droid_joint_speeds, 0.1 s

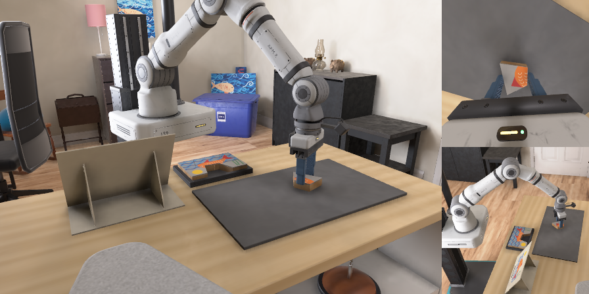R joints -9 51 84 0 44 -7, 675 98 821, 0 0 -100, 27 -96 0, 53. Torso joints 490. Base. Camera 1161 -562 1179, -75 58 -33, 62 78 -3

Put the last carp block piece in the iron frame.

[0.02, -0.21, 0.11, 0.00, 0.11, 0.29, 0.56, -0.001, 0.000, 0.000, 0.00]
